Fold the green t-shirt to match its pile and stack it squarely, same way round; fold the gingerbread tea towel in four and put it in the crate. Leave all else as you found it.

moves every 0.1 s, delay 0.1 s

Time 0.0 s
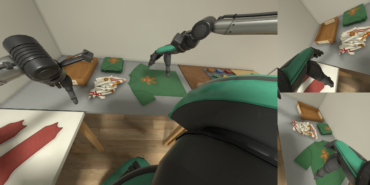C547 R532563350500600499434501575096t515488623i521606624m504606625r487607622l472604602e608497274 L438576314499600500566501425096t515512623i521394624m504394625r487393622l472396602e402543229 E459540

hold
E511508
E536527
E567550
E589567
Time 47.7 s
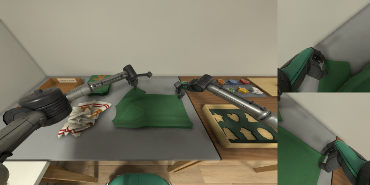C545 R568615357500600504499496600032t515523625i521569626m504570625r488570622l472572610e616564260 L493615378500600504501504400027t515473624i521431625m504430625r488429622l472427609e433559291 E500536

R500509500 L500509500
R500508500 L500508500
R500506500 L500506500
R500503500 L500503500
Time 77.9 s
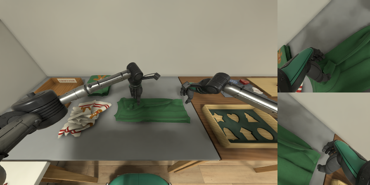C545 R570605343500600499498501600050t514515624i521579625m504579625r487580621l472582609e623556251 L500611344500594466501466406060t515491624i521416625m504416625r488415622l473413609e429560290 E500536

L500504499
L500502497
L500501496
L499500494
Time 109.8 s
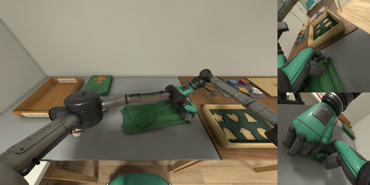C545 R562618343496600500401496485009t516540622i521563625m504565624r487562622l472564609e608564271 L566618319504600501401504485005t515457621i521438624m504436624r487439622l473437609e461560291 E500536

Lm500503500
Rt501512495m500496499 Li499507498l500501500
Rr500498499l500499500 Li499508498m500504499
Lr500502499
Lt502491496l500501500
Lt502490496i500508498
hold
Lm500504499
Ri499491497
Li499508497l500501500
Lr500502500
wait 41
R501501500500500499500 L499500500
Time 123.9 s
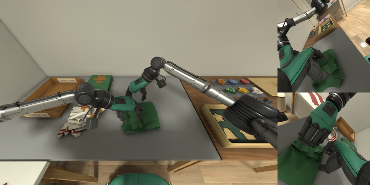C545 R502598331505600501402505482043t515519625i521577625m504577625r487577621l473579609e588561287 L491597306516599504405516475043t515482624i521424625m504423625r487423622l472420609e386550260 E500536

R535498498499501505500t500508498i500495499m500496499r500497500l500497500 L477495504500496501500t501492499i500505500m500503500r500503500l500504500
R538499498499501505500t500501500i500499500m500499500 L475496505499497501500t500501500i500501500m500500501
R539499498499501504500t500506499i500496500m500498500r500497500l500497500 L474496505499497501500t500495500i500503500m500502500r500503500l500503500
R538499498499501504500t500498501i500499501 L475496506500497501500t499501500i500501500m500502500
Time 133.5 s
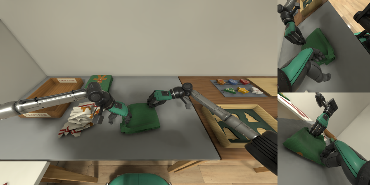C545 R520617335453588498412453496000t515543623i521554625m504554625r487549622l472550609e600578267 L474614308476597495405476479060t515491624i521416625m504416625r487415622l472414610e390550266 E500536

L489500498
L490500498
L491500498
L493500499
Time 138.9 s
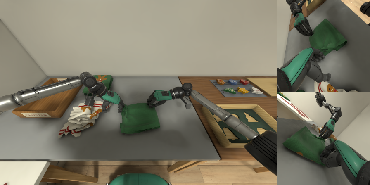C545 R520617335453588498412453496000t515543623i521555625m504554625r487549622l472550609e600578267 L463610324477597495405476479060t515491624i521416625m504415625r487415622l472414610e390549267 E500536

L495478500
L495478500
L497483500
L498488500
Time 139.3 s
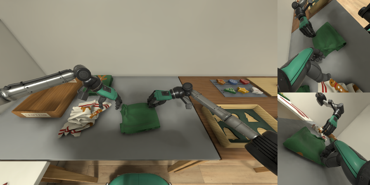C545 R520617335453588498412453496000t515543623i521555625m504554625r487549622l472550609e600578267 L461601324477597495405476478060t515491624i521416625m504415625r487415622l472414610e388545266 E500536

L499494500
hold
L500500500
hold
R500502500 Lm500501500
R500499499500500499500t500494501i501500500m500501500r500502500l500503500
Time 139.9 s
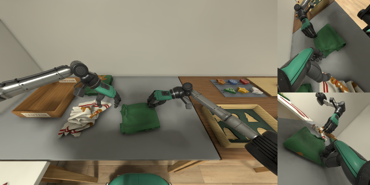C545 R520617335453588498412453496000t515543623i521555625m504554625r487549622l472550609e600578267 L460599324477597495405476478060t515491624i521416625m504415625r487415622l472414610e388545266 E500536

R499496499500500498500i500502500m500502500r500506500l500505500 L499500500500499500500t500499500i500501500r500501500
R498491499500499497500t500488501i500508500m500509500r500512500l499511500e505492503 L498499500501497500500
R498486498500499496500t500494501i500504500m500504500r500508500l501506500 L496498499501496499500l500501500
R497483497500499494500t500489501i500507500m500507500r500509500l500509500 L495497499501495499500
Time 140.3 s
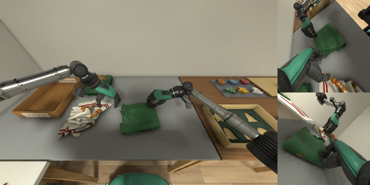C545 R520614335456590498410456495008t515536624i521559625m504559625r487558622l472558609e602575268 L460599323477597495406476476059t515490624i521416625m504416625r487416622l472414610e387544264 E500536

R497483497500498494500t500495500i500503500m500502500r500504500 L495497499501493498500t500499500i500501500r500501500
R496486497501498494500t500492500i500508500m500508500r500508500l501508500 L495497498502492498500m500501500
R496490497501499494500t500499500i500502500m500502500r500503500l500504500 L494497498502492498500m500500501
R494494496500499494500t500494500i500506500m500507500r500507500l500507500 L492496498502491498500m500501500
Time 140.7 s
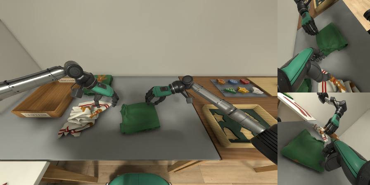C545 R519608334464593498407464493023t515528624i521565625m504565625r487566622l473567609e603571270 L458598323480598495408480466057t515489624i521417625m504417625r487416622l472415610e385543260 E500536

R493498494500498493500t500498500i500502500m500502500r500503500l500504500 L492496498502490497500t500499500i500501500r500501500l500501500
R490498492501497493500t500493500i500508500m500508500r500507500l500508500 L491496498502489497500
R488499490501497492500t500498500i500503500m500502500r500502500l500502500 L490496498502488497500
R486499489501497491500t500493500i500507500m500507500r500506500l500506500 L491495498502488497500m500501500
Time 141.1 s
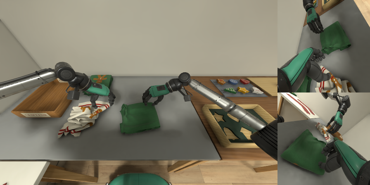C545 R516607331474596497404473490034t515523624i521571625m504571625r487572622l472574610e602570272 L454596322485599495414484452056t515489624i521418625m504417625r487417622l472416610e381542254 E500536

R486499488501498491500t501497500i500502500m500502500r500502500l500502500 L490495498502488497500m500501500r500501500
R485499487501498491500t501492500i500507500m500507500r500507500l500507500 L490495498503487497500t500495500i500503500
R485500487501497492500t500498500i500502500m500502500r500502500l500502500 L490495497503487497500t500499500i500500501l500501500
R485499487501497492500t500493500i500506500m500507500r500507500l500507500 L490495497502487497500i500500501m500501500
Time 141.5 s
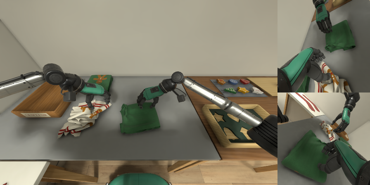C545 R511607326487599499402487486045t515517624i521577625m504577625r487577622l472580610e599568276 L451594321490599497423490437053t515486624i521419625m504418625r487418622l472416610e378541247 E500536

R486499488501498492500t500498500i500502500m500502500r500502500l500502500 L490495498502487497500t500501500r500501500
R488499490501498493500t500493500i500507500m500507500r500507500l500507500 L490496498503488497500i500501500m500501500
R490499492501498495500t500498500i500502500m500501500r501502500l500502500 L490496498503488497500i500500499
R493500493500499497500t500493500i500506500m500506500r501507500l500506499 L491495497502488498500i500501499m500501500
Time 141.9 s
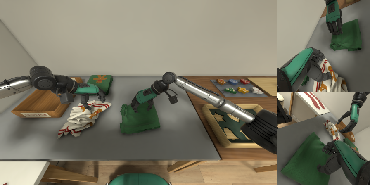C545 R506607321497600500402497483056t515511624i521583625m504583625r487583622l472586610e596567279 L447592320495600500436496424053t515487624i521419626m504419625r487419622l472417610e376539239 E500536

R495500495500499498500t500490500i500510500m500510500r500510500l500508497 L492495497502488498500t500499500r500501500l500501500
R498502498t500485500i500514500m500515500r500514500l500511496 L491496498502489498500i500501500
R499503499t500483499i500513500m500517500r500513500l501509496 L491496498502490497500
R500506500i500508500r500510500 L493496498502490497500m500501500
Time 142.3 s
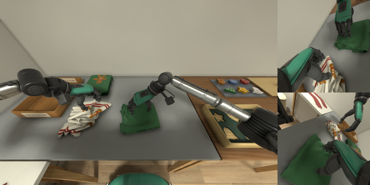C545 R504608320500600500402500481082t515498624i521595626m504596625r488596622l472594607e595567280 L443590319498600502449501414052t515487624i521420625m504420625r487419622l472418610e375537234 E500536

R500508500i500505500r500507500l499507496 L494496498502491498500l500501500
R500510500i500504499l499504498e500500499 L494497499502492499500t500495500i500502500m500501500
R500511500 L494497499502493498500t500499500i500501500m500501500r500501499
R500510500 L495498499501494498500t500496500i500502500m500502500
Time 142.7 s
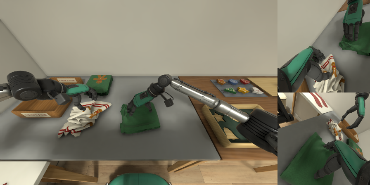C545 R504612320500600500402500481096t515489623i521602625m504604625r488605622l472601604e595568279 L440589319501600505461505408048t515484624i521421625m504421625r487420622l472419610e374536230 E500536

R500510499 L496499499501495499500t500501500i500501500m500501500r500501500
R500507500 L498499499
R500505500 L499499499500498500500
R500502500
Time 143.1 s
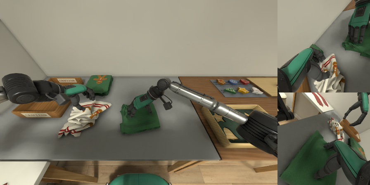C545 R504615320500600500402500481096t515489623i521602625m504604625r488605622l472603603e595569279 L439588319502600507466507406047t515484624i521422625m504422625r487421622l472419610e374535228 E500536

hold
hold
R500500500500501500500
R500500501500502500500
R500500502500504500500
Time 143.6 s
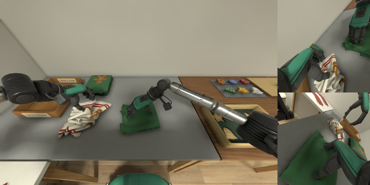C545 R504616320500600500402500483096t515489623i521602625m504604625r488605622l472603603e595569279 L439588318502600506467507406047t515484624i521422625m504422625r487421622l472419610e374535228 E500536

R499499502500506500500
R499499503500507500500
R499500503500509500500
R499500504500511500500
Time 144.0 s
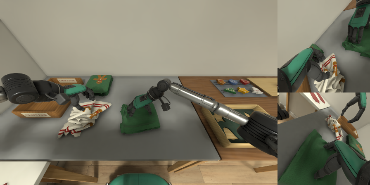C545 R503616321500600500400500493096t515489623i521602625m504604625r488605622l472603603e596569278 L439588319502600506467507406047t515484624i521422625m504422625r487421622l472419610e374535228 E500536

R498500505500512500500
R498500506500513500500
R498500506500514500500
R498499506500515500500
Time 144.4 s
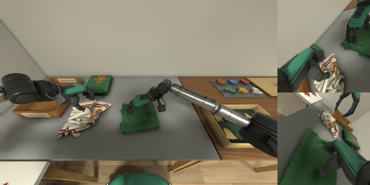C545 R503616324500600500401500512096t515489623i521602625m504604625r488605622l472603603e597570277 L439588318502600506467507406047t515484624i521422625m504422625r487421622l472419610e374535228 E500536

R497499506500515500500
R497500507500516500500
R497500507500517500500
R498500507500518500500
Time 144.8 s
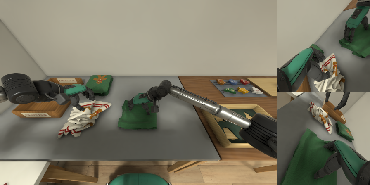C545 R501616327500600500406500535096t515489623i521602625m504604625r488605622l472603603e597570277 L439588318502600506467507406047t515484624i521422625m504422625r487421622l472419610e374535228 E500536

R498500507500518500500
R497500507500518500500
R497500507500517500500e496502502
R497500508500517500500
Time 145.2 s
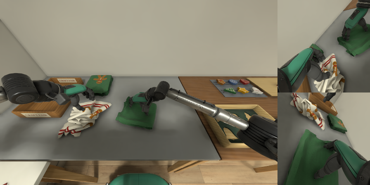C545 R500616329500600499418500557096t515489623i521602625m504604625r488605622l472603603e595572277 L439588318502600506467507406047t515484624i521422625m504422625r487421622l472419610e374535228 E500536

R498499508501517500500
R497499507500517500500
R498500506500517500500
R498501506500516499500
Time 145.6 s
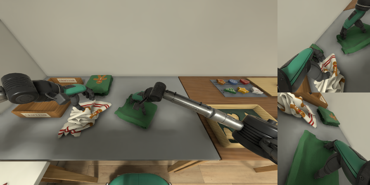C545 R499615333500600500435500576096t515489623i521602625m504604625r488605622l472603603e592574277 L439588318502600506467507406047t515484624i521422625m504422625r487421622l472419610e374535228 E500536

R498500506500514499500
R498500506500513500500
R498500505500512500500
R498500504500511500500
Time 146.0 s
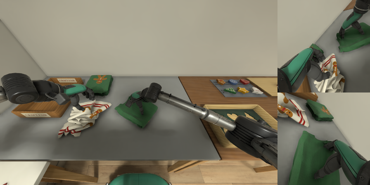C545 R498616335500600500451500587096t515489623i521602625m504604625r488605622l472603603e588576278 L439588318502600506467507406047t515484624i521422625m504422625r487421622l472419610e374535228 E500536

R498500504500510500500
R499500503500508500500
R499500502500507500500
R499500501500505499500
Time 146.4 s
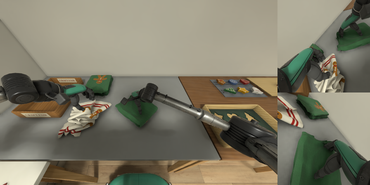C545 R498615336500600500462500593096t515489623i521602625m504604625r488605622l472603603e585577279 L439588318502600506467507406047t515484624i521422625m504422625r487421622l472419610e374535228 E500536

R500500501
R500500501500501500500m501500500
hold
Ri500502499
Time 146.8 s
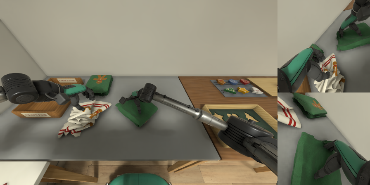C545 R498615337500600500465500594096t515489623i521602625m505604625r488605622l472603603e584577279 L439588318502600506467507406047t515484624i521422625m504422625r487421622l472419610e374535228 E500536

hold
Rt500501501i500501500m500499500r500499500l500499500
R500497500i500503499
R501493500t500503501i500501499m499498500r500499500l500499501 L501500500500499500500
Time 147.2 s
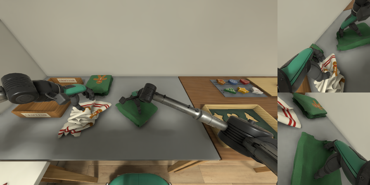C545 R498615337500600500465500594096t515490624i521602626m505603625r488604622l472602603e584577279 L439588318502600506467507406047t515484624i521422625m504422625r487421622l472419610e374535228 E500536

R502487499l500501500 L502499500500498500500
R503482499t500511502i500494501m500495500r500494500l500497502 L504499500501497500500
R503479500t501518503i500491502m500493500r500492500l501494503e503490506 L505499500501497500500
R504479500t500514502r500493500 L506500499500496500500
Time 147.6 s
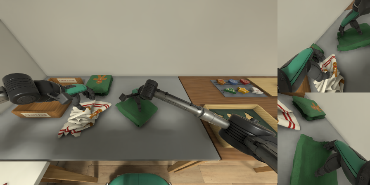C545 R498608337500600500465500594082t515501626i521596626m504598625r488598622l472599605e585575281 L440588319502600507471508405047t515485624i521422625m504422625r487421622l472419610e374536229 E500536

R504481500t500493498i500503499m500501500r500501500l500501500 L507500499500496500500
R505483500t500489497i500505498m500502500r500502500l500502499 L507500500501495500500
R507486500t500491498 L507500500501495500500
R511488499t500499500i500499500m500499500r500499499l500499500 L508500499500495500500
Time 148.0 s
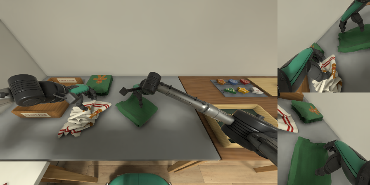C545 R501601337500600500465500594087t515496624i521598625m504598625r488598622l473598606e587572282 L443588319502600508477508403047t515485624i521422625m504422625r487421622l472419610e375537232 E500536

R516489498501501500500t500501500i500499500 L509500499500495500500
R522490498t500502500i500498500m500498500r500499500 L509500500500494500500
R527490497502501500500t500505500i500497500m500499500r500499500l499502499 L511500500501494500500
R531491497502502500500t500501500i500498500m500498500r500498500l499502499 L512501500501494500500
